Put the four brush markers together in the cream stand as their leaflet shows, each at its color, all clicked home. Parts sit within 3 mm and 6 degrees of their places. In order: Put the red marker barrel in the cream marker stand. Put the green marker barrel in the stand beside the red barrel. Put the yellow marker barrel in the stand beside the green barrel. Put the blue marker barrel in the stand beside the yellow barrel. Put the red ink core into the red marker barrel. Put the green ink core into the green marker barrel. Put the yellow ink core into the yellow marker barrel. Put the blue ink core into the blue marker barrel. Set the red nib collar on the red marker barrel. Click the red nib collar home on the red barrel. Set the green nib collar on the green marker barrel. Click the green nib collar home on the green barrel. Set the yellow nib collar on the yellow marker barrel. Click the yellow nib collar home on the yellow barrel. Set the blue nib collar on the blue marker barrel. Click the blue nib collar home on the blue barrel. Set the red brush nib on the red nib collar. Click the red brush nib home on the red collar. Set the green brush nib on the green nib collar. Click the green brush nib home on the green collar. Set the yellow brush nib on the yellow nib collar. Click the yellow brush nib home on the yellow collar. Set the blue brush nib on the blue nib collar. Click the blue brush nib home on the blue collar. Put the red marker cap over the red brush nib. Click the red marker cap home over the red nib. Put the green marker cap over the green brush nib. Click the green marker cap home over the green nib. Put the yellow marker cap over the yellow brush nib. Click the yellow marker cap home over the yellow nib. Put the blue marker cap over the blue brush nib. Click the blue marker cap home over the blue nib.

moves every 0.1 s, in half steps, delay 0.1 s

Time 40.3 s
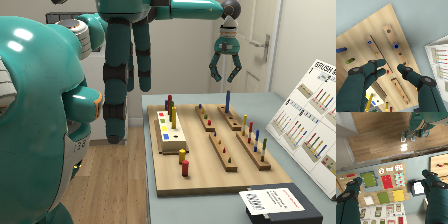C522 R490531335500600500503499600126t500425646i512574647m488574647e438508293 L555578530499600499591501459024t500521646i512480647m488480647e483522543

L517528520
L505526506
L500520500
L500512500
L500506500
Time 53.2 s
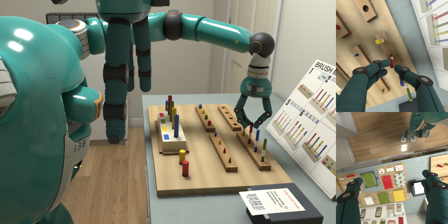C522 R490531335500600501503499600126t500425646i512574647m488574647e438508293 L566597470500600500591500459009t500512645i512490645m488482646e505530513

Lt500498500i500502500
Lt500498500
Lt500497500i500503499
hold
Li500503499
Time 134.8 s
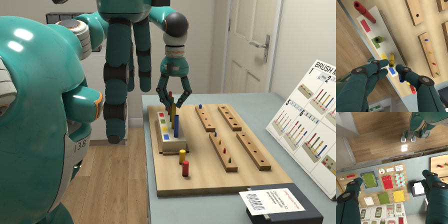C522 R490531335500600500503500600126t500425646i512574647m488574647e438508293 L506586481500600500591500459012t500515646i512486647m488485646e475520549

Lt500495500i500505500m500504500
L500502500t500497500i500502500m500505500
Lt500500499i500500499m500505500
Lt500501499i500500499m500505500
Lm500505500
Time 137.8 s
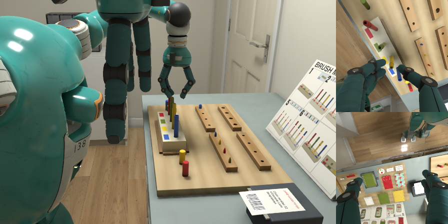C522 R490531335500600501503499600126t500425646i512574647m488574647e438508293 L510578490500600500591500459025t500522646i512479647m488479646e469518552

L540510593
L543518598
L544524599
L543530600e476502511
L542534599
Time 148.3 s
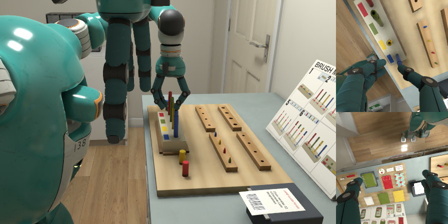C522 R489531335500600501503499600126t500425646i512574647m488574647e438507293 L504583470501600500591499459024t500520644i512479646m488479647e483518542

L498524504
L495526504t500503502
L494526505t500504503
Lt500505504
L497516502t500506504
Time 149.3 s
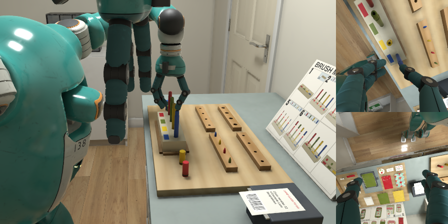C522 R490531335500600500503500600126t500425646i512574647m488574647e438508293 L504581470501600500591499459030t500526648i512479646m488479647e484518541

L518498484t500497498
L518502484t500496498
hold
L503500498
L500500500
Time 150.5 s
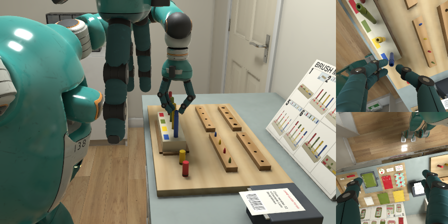C522 R490531335500600500503500600126t500425646i512574647m488574647e438508293 L508585466500600500591500459013t500515646i512485647m488485647e488520538

L500508500t500494500i500506500m500506500
Lt500494500i500506500m500506500
Lt500500499i500501499m500506499
Lt500498499i500503499m500503500
Lt500495498i500506498m500502499
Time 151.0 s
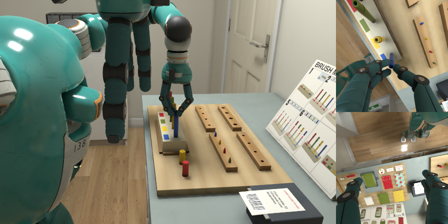C522 R489531335500600500503500600126t500425646i512574647m488574647e438508293 L508586466500600500591500459003t500511646i512488648m488493647e488520538

Lt500493498i500506498
L500500500m500501499
L500496500
L500490500
L500490500
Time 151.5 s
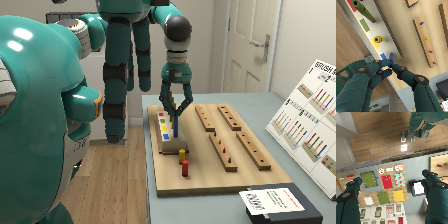C522 R490531335500600500503500600126t500425646i512574647m488574647e438508293 L508586466500600500591500459001t500509646i512488648m488495646e488520538

L500492500
hold
L502498499
hold
hold
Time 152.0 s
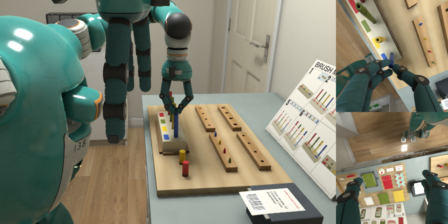C522 R490531335500600500503500600126t500425646i512574647m488574647e438508293 L508584466500600500591500459001t500509646i512488648m488495646e488519538

hold
L500506500t500498499i500504499
L500512500t500499500i500501500
L498512501t500502500i500498500m500498500
L500508500t500503500i500497500m500497500
Lt500504499i500496499m500495500
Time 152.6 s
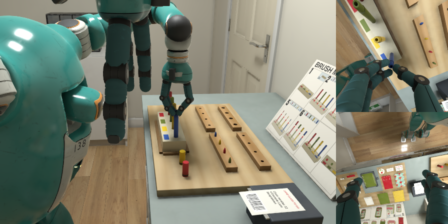C522 R490531335500600500503500600126t500425646i512574647m488574647e438508293 L508586466500600500591500459003t500510646i512486648m488494646e488520538

Lt500508499i500493499m500491500
L500498500t500510500i500493499m500488501
L500494500t500508500i500495499
L500488500i500498500m500493501
L501480502
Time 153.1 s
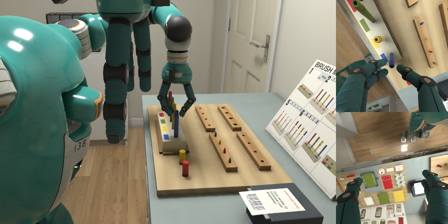C522 R490531335500600500503500600126t500425646i512574647m488574647e438508293 L508585466500600500591500459023t500521646i512479647m488482646e488520538

L503468500
L510460497
L538470487
L562490476
L577512472
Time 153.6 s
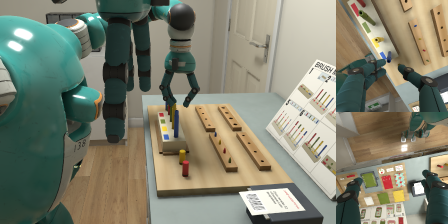C522 R489531335500600500503500600126t500425646i512574647m488574647e438508293 L513578465500600500591500459025t500522646i512479647m488480647e490518534

L581532472e539518456
L580544473e538522454
L578550474e535528454
L572554476
L563556478
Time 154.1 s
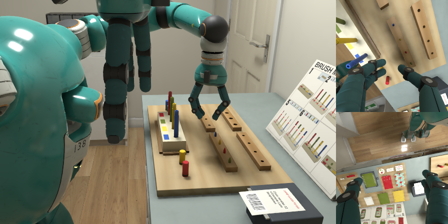C522 R489531335500600500503500600126t500425646i512574647m488574647e438507293 L535588457499600500591501459025t500522646i512479647m488480647e500525521

L545556484
L530548490
L515538496
L504530499
L500520500
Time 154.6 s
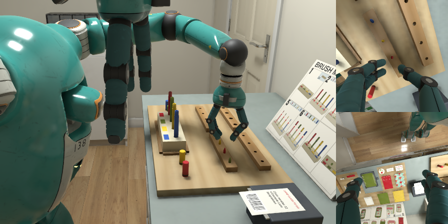C522 R490531335500600500503500600126t500425646i512574647m488574647e438508293 L544600454500600500591500459025t500522646i512479647m488480647e504532516

L499512498
L499506498
L500504500
hold
hold
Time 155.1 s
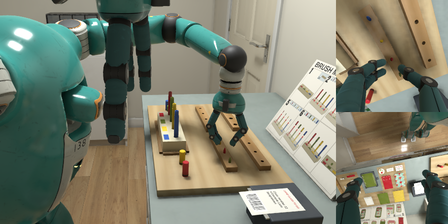C522 R490531335500600500503500600126t500425646i512574647m488574647e438508293 L544603454500600500591500459025t500522646i512479647m488480647e504533516

hold
L500514500t500495500i500506500m500505500
L500528500
L500532500t500495500m500505500
L500524500t500497499i500503499m500502499
L500516500t500495499i500504499m500504499
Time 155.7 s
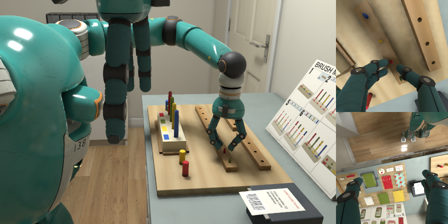C522 R490531335500600500503500600126t500425646i512574647m488574647e438508293 L544608454500600500591500459015t500517645i512484647m488484647e504536515

L500512500t500499500i500501500m500501500
hold
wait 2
Lt500497500i500504499m500498500
hold
Lt500497499m500498500
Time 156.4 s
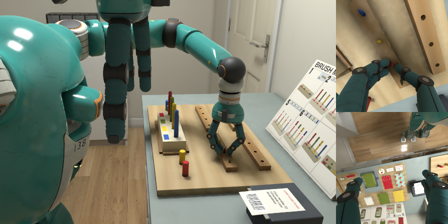C522 R490531335500600500503500600126t500425646i512574647m488574647e438508293 L544610454500600500591500459011t500514645i512487647m488485646e504537515

Lt500496499i500504498m500497500
Lt500496499i500504498m500498500
Li500504498
Lt500497499i500503499
Lt500497499
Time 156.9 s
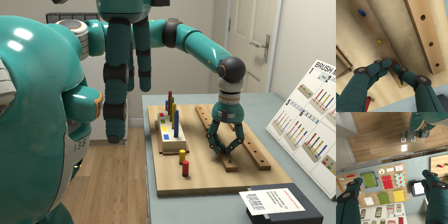C522 R490531335500600500503500600126t500425646i512574647m488574647e438508293 L544610454500600500591500459005t500509644i512492644m488482646e504537515

Li500503499
hold
Lt500498500
hold
L500498500
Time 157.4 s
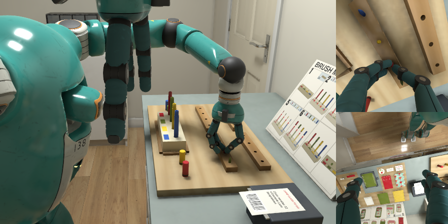C522 R490531335500600500503500600126t500425646i512574647m488574647e438508293 L544610454500600500591500459004t500508644i512492644m488482646e504537515

L500492500
L500484500
L498470501
L496460505
L486452521
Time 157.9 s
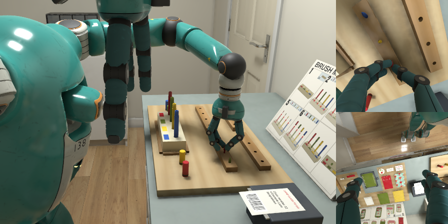C522 R490531335500600500503500600126t500425646i512574647m488574647e438508293 L544605454500600500591500459004t500508645i512492645m488482646e504534516

L472448539
L459444556
L454444565
L450446570
L448450571e440464567
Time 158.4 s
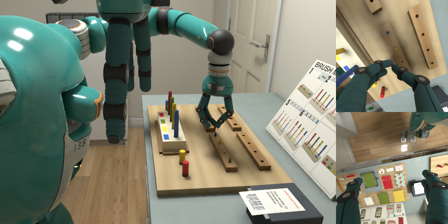C522 R490531335500600501503499600126t500425646i512574647m488574647e438508293 L534591467501600500591499459004t500508645i512492645m488482646e493525532

L447454572e435464564
L447454572
L447456572
L447458572
L446460575
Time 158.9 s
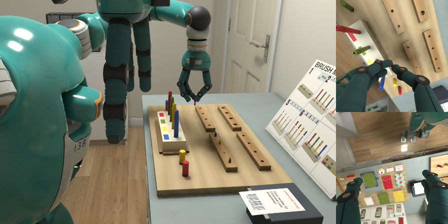C522 R490531335500600501503499600126t500425646i512574647m488574647e438508293 L520578487501600500591499459004t500508645i512492645m488482646e474518549

L446462575
L447468572
L450476567
L459490556
L471506542
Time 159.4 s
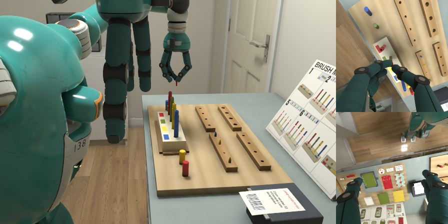C522 R489531335500600501503499600126t500425646i512574647m488574647e438508293 L506570506501600500591499459004t500508645i512492645m488482646e451515559

L484518522
L496524508
L500520500
L500512500
L502506499
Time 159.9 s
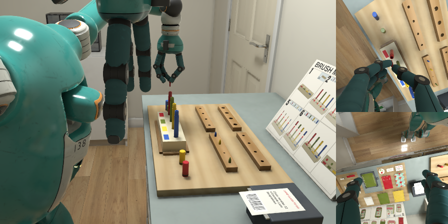C522 R490531335500600500503500600126t500425646i512574647m488574647e438508293 L503574510500600500591500459004t500508645i512492645m488482646e447515560

L502504499
hold
hold
hold
L501504502
L501506502
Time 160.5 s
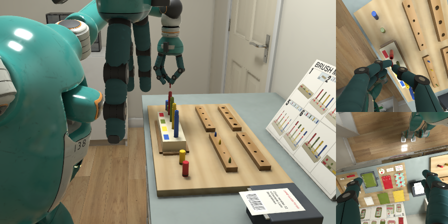C522 R490531335500600500503500600126t500425646i512574647m488574647e438508293 L503575510500600500591500459004t500508645i512492645m488482646e447515560

L501508502
L501508502
L500510500
L500512500
L500512500
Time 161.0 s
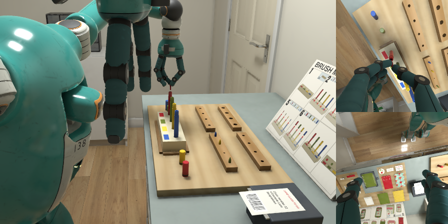C522 R490531335500600500503500600126t500425646i512574647m488574647e438508293 L503578511500600500591500459004t500508645i512492645m488482646e448516560

L500512500
L500514503
L498514504
L498510504
L500506503
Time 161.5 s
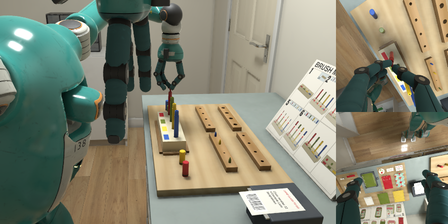C522 R490531335500600500503500600126t500425646i512574647m488574647e438508293 L503581511500600500591500459004t500508645i512492645m488482646e447516560

hold
hold
L500500500
hold
hold
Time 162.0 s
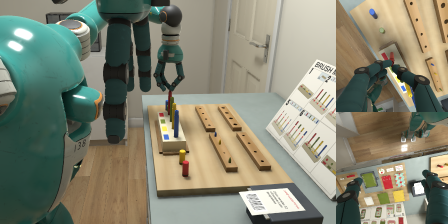C522 R490531335500600500503500600126t500425646i512574647m488574647e438508293 L503582512500600500591500459003t500508645i512492644m488482646e447516560

hold
hold
Li500502499
L500498500t500499500i500501500
Lt500501500i500499500m500499500
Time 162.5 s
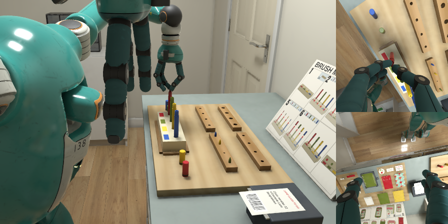C522 R490531335500600500503500600126t500425646i512574647m488574647e438508293 L503581512500600500591500459003t500508645i512492644m488482646e447516560

Lt500503500i500497500m500497500
L500498500t500504500i500496500m500496500
L500494500t500508500i500494500m500494500
L500488500t500511500i500491501m500495500
L498482501i500492502m500498500
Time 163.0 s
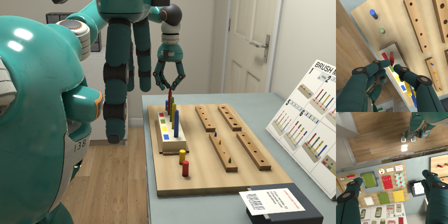C522 R490531335500600500503500600126t500425646i512574647m488574647e438508293 L503580512500600500591500459017t500515645i512486645m488477647e447516560

L494480505t500506501i500493502m500502500
L487482510t500503501
L481490514
L478498517t500501500
L484504512
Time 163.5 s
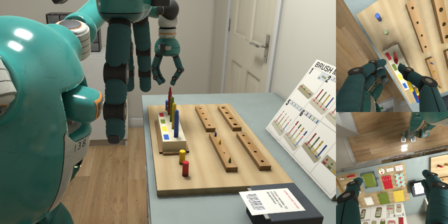C522 R490531335500600500503500600126t500425646i512574647m488574647e438508293 L499576514500600500591500459025t500522646i512480647m488479646e441515561

L494508505
L500510500
L503512500
L502512499
L500512500
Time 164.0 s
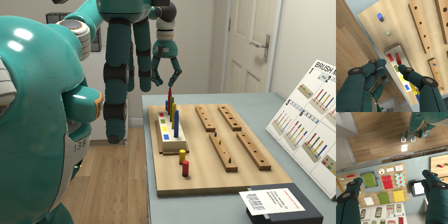C522 R489531335500600501503500600126t500425646i512574647m488574647e438508293 L499579515500600500591500459025t500521645i512480647m488479646e440515561

L500514500
L501514502
Lt500504502
L498512501
L497506502t500506503
L497500502
